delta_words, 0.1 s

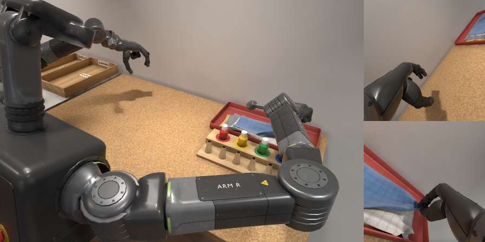R 404 498 710, 39 91 15, 55 -36 75, 0, tips 13 39 123, 24 49 125, 6 54 125, -10 43 56, -22 42 51. L -169 412 1002, 22 97 14, -82 26 -52, 60, tips 15 -9 124, 24 -84 126, 6 -84 125, -10 -40 66, -22 -39 60. Base. Camera 1380, 2 56 83, 100 -3 0

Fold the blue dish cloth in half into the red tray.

R left 3 down 3 near 8 tipnear 2 ccw 1 tipleft 4t504516494i496489496m500493497r500500500l501499501 L right 0 tipaway 0 open 1t500500500i500500500m500500500r500500500l501500499 B500500500
